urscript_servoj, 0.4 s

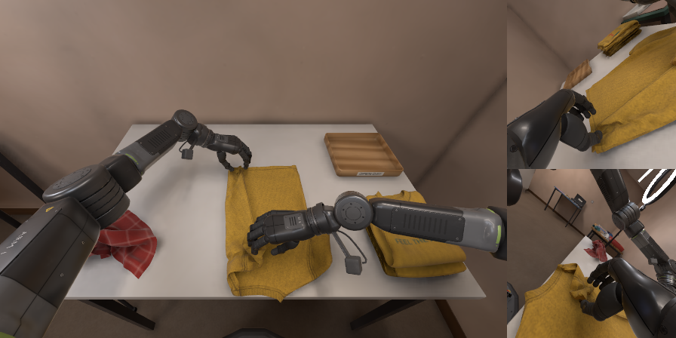R joints 72 52 -94 119 109 -28 -50, 331 -29 840, -1 37 -93, -3 93 37, 34, tips 15 22 124, 21 71 125, 4 72 125, -12 72 122, -28 74 109. L joints 75 15 -73 36 122 -67 -81, 622 51 830, 2 -26 -96, -7 96 -27, 33, tips 15 -23 124, 21 -71 126, 4 -71 126, -12 -71 121, -27 -73 109. Torso joints 258. Base. Head 0 42. Camera 112 -1 1348, 69 0 -72, 0 -100 0
servoj([1.2626, 0.9024, -1.6473, 2.0809, 1.9035, -0.4886, -0.8723]) # right
rq_move(164) # right
set_thumb([0.015, 0.022, 0.124]) # right
set_index([0.021, 0.071, 0.125]) # right
set_middle([0.004, 0.072, 0.125]) # right
set_ring([-0.012, 0.072, 0.122]) # right
set_little([-0.028, 0.074, 0.109]) # right
servoj([1.3168, 0.2582, -1.2724, 0.6276, 2.1280, -1.1625, -1.4176]) # left
rq_move(168) # left
set_thumb([0.015, -0.023, 0.124]) # left
set_index([0.021, -0.071, 0.126]) # left
set_middle([0.004, -0.071, 0.126]) # left
set_ring([-0.012, -0.071, 0.121]) # left
set_little([-0.027, -0.073, 0.109]) # left
set_torso([0.258])
set_base([0.000, 0.000, 0.0000])
set_head([0.0001, 0.7319])

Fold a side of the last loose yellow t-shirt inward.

servoj([1.4899, 0.8229, -1.7677, 2.1313, 1.6693, -0.5859, -0.4742]) # right
rq_move(163) # right
set_middle([0.004, 0.073, 0.125]) # right
set_ring([-0.012, 0.072, 0.121]) # right
servoj([1.3075, 0.3324, -1.2618, 0.7757, 2.1216, -1.1021, -1.3218]) # left
set_base([0.000, 0.000, 0.0002])
set_head([-0.0028, 0.7312])
